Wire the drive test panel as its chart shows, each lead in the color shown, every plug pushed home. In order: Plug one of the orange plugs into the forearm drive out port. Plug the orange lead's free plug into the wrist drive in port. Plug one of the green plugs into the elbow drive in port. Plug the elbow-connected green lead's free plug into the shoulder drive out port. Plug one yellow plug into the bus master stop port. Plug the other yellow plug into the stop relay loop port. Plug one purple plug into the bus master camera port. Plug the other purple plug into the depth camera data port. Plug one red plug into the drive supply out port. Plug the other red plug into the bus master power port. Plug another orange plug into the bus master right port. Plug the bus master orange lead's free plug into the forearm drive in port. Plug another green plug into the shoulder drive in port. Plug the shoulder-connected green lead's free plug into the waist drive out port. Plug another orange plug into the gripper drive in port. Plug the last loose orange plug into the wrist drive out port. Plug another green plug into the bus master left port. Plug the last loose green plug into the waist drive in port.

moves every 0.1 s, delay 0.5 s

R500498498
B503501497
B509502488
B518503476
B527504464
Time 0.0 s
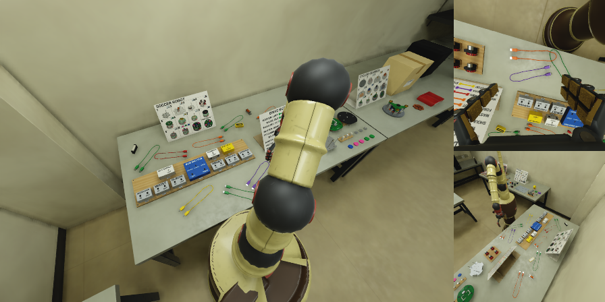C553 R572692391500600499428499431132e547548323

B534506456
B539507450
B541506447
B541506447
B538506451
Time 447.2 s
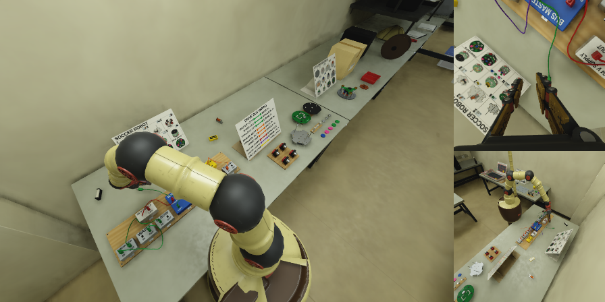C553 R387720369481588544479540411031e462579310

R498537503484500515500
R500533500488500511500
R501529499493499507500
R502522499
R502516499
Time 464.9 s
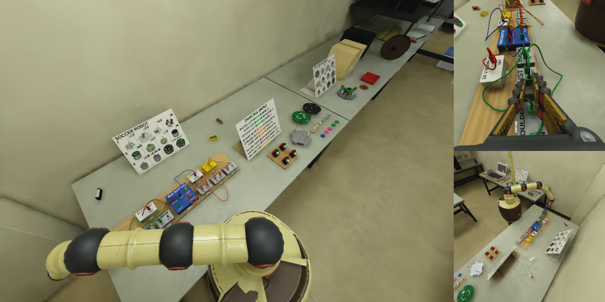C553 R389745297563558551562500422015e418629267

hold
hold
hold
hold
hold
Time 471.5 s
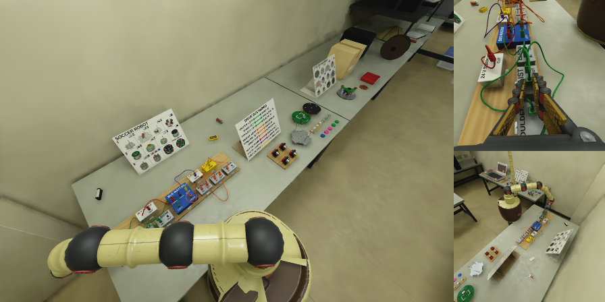C553 R389747298563560550563499422015e418629268

hold
R503503500
R503499500498500502516
hold
hold
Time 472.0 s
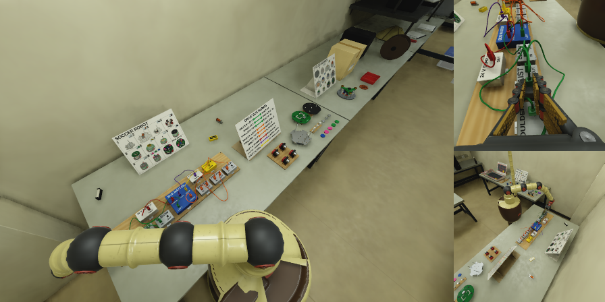C553 R389748298563560550563499422015e417630268

hold
hold
hold
R501497500
R496490496
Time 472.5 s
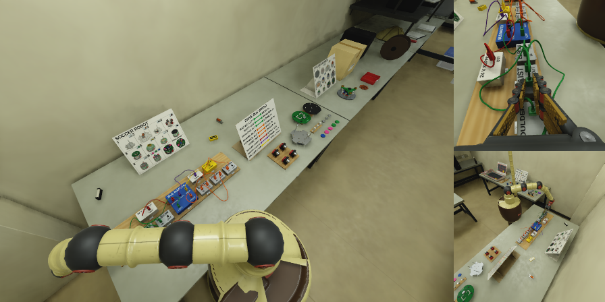C553 R390748298562561549563498422021e419628268

R489482491
R483471486
R482463484
R483453485
R487446488
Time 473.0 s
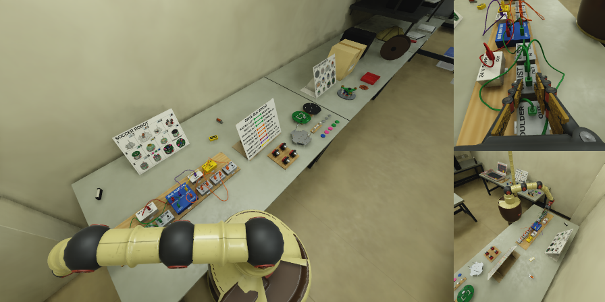C553 R389747298562562548563498422031e419627268

R494441491
R503441492
R512443487
R520448481
R524456476
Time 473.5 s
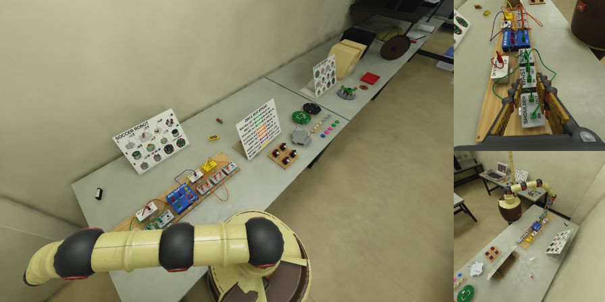C553 R380727290562562549563498422031e421617264

R525464475
R522473477
R519480481
R514487487
R510491492
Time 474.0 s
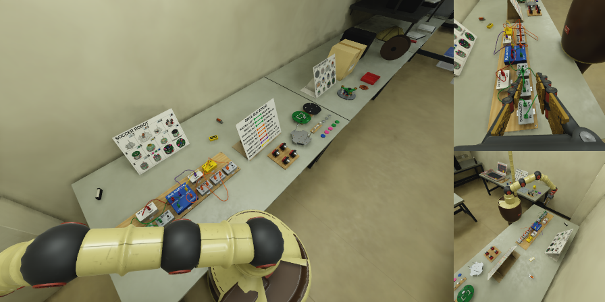C553 R387698281561562549563499422031e428593260

R506494496
hold
hold
hold
R509498508500500500540
